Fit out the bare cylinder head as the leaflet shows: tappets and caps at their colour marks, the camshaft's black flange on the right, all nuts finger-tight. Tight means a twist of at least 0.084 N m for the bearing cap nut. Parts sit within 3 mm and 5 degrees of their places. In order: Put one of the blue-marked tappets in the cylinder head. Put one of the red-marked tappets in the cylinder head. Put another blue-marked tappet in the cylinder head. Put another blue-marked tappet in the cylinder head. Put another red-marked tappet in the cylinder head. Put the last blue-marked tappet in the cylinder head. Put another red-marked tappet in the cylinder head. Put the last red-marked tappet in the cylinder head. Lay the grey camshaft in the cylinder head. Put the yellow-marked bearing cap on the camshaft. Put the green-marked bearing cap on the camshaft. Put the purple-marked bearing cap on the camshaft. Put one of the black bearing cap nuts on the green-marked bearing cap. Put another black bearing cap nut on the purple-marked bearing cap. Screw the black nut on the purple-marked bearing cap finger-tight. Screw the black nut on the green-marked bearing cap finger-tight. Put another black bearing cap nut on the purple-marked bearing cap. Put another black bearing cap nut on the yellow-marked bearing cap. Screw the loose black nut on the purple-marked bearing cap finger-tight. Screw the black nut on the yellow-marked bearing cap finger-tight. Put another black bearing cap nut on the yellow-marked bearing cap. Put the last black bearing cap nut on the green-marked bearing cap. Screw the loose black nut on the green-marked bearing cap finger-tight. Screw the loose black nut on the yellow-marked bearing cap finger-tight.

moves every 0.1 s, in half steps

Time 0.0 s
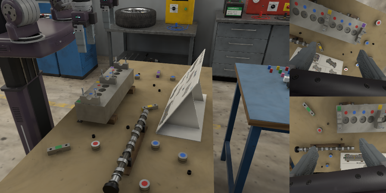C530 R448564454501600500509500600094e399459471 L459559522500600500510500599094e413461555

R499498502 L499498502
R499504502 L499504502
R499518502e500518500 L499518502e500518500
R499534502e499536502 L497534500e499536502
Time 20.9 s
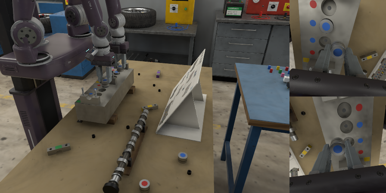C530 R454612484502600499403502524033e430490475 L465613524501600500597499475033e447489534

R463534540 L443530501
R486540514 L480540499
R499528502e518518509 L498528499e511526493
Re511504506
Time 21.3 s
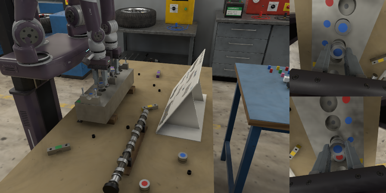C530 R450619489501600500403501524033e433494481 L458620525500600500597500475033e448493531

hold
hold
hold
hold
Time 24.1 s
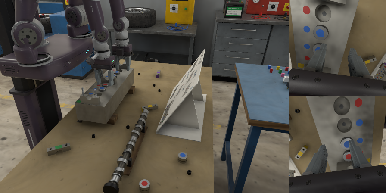C530 R456617484501600501403501524050e434493477 L473617529500600499597500476050e453493536

R548500462 L570494553
R556502458 L578496559503498500500
R556504455 L577496561501498498500
R553510455 L576494562501496498500
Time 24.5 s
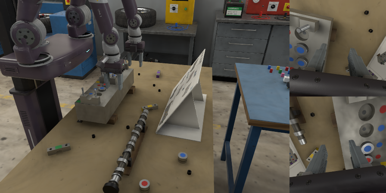C530 R468617474500600501403500524050e440495470 L490616541500600499598500478050e460495545

R551518459 L576492562
R548528459 L576490562
R545532462 L574490561501498498500
R538532469 L571492559
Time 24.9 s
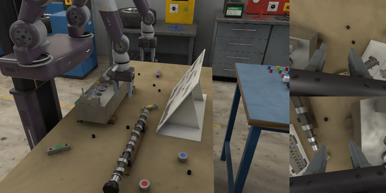C530 R479624466500600501403500525050e448502465 L506614554499600499598500480050e467498553

R530530475 L565498554502498497500
R521524481 L547508540502498497500
R513516487 L529512525501498498500
R505508494 L511508512
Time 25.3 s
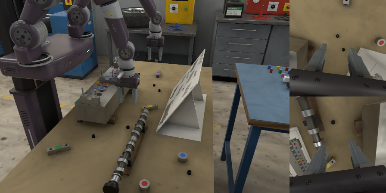C530 R483628463501600500403500524050e453507462 L515616562500600500598500481050e472503558

hold
hold
hold
hold
hold
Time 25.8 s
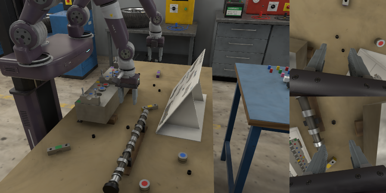C530 R483628463501600500403501524050e453508462 L515617562500600500598500481050e473504558

B504496500
B514487500
R499500494 B525477500
B534469500
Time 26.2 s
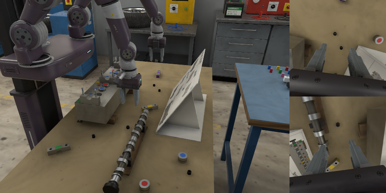C530 R485628459501600499403502524050e457508455 L517616559501600499598499481050e477504552

B540464500
B542462500
B538465499
B530472499
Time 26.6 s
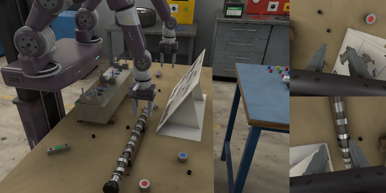C530 R499629439501600500403501525050e470508437 L531617538500600500598500481050e489504533

B520482500
hold
hold
R499498504 L496496512 B500500500
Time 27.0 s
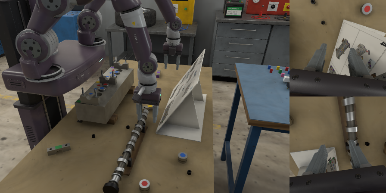C530 R504629431501600500403501525050e473507431 L536616530500600500598500481050e493503527

R521504483 L495482529500496500500
R547512460 L500472548500492500500
R557516451 L522494563500492500500
R563516450 L542524569502490501500
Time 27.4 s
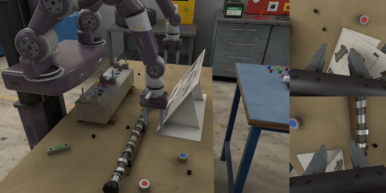C530 R512631425501600500403501525050e477512427 L537614540500600500599500485050e493503532

R564514451 L557544570502490501500
R564514448 L560552566501490498500
R564516448 L564556558501488498500
R561516449 L561560548501488498500
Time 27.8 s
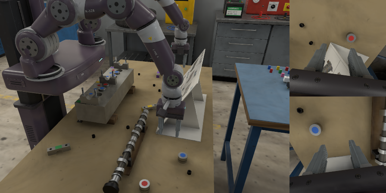C530 R526634414500600500403500525050e483521420 L551624554499600500600501493050e502518541

R557520451 L554570522501490498500
R548526459 L545574498502490497500
R530530472 L530564485502492497500
R514528486 L515546484
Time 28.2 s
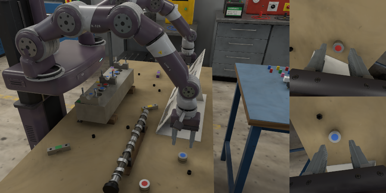C530 R536640406500600500403500525050e487533415 L561639556499600500600501500050e509537542

R504516495 L506524489500498497500
hold
hold
hold
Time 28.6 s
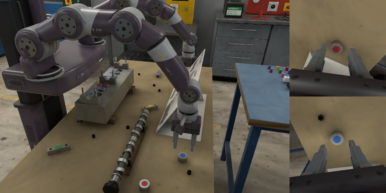C530 R537642405501600500403501525050e488535415 L561643555500600500600500501050e510540542

hold
hold
L497496498
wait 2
L497498498
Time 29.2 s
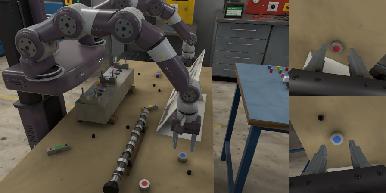C530 R537642405501600500403501525050e488535415 L561643554500600500600500501050e510539541

hold
hold
R496516492 L494518495
R496536486 L493536492
R496544489 L495542493
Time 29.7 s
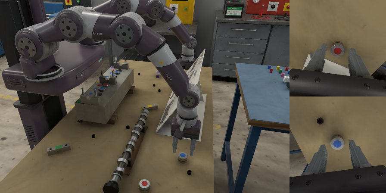C530 R536647404501600500403501525050e488538414 L561648553500600500600500501050e510542541

R498540496 L498538496
R498522499 L496522499
hold
hold
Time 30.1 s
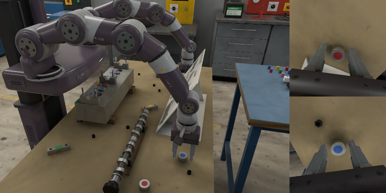C530 R536651403501600500403501525050e489543413 L561652553500600500600500501050e511547541

hold
R498500499500500500460 L498498499500500500460
R498500499500500500460 L500498497500500500460
R497498500500500500460 L498498499500500500461
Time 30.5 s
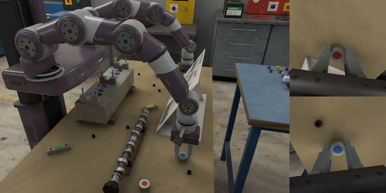C530 R536651403501600500403501525034e489543413 L561652553500600500600500501034e511547541

R497498500500500500490
R497492500500500500490 L498494499
R488466506500500500490 L498472499
R475436516 L493448502
R456422529 L474440513
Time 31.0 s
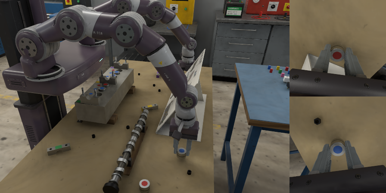C530 R534645405501600500403501525034e487535415 L561647553500600500600500501033e510542541

R441422540 L453448524
R434422545 L445464531
R437424544 L445482533
R441426548 L456492526502500501500
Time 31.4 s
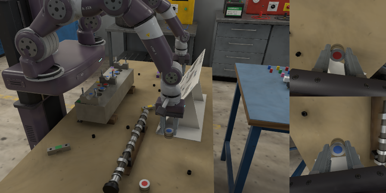C530 R523631413502600499403502525034e480515420 L552640559500600500600500501033e505530545

R449428554 L468496518
R467442568 L481496511
R483460579
R498480570502500501500
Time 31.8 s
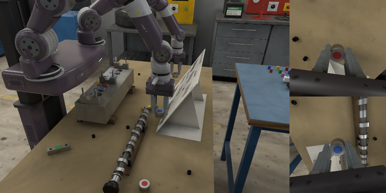C530 R515617429501600499403501525034e472504429 L546639563500600500600500501033e504528547

R505490552
R503496525
R499498507
hold
